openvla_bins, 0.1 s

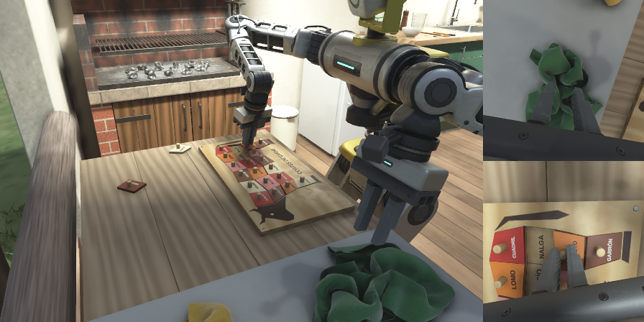R 21 -65 1112, -14 76 63, 82 -27 51, 11. L 189 99 505, -22 91 35, -44 -42 80, 25. Base. Camera 498, 0 -88 -47

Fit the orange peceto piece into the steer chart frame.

129 129 129 128 129 128 18 128 128 128 128 128 128 57 128 128 128
